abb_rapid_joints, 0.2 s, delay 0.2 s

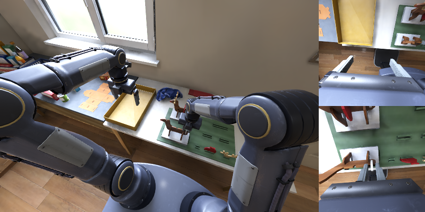R joints -47 44 -22 104 -3 44 31, 407 -6 129, 0 0 -100, 1 -100 0, 22. L joints 2 -1 -3 103 -21 78 0, 358 320 314, 0 0 -100, 0 -100 0, 110. Torso joints 497. Base. Camera 44 28 746, 60 22 -77, 35 -94 0
T_ROB_R: MoveAbsJ [-47.3,44.2,-22.4,103.8,-2.7,44.2,31.3], vmax, fine, tool0;
T_ROB_R: g_MoveTo 21.8;
T_ROB_L: MoveAbsJ [1.8,-1.3,-3.0,102.8,-20.5,77.6,-0.5], vmax, fine, tool0;
T_ROB_L: g_MoveTo 110.0;
Set_torso [497.3];
Set_base [0.0,0.0,0.0];

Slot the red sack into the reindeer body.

T_ROB_R: MoveAbsJ [-48.1,42.4,-22.7,103.3,-3.1,46.6,31.5], vmax, fine, tool0;
Set_base [-0.1,-0.1,0.0];
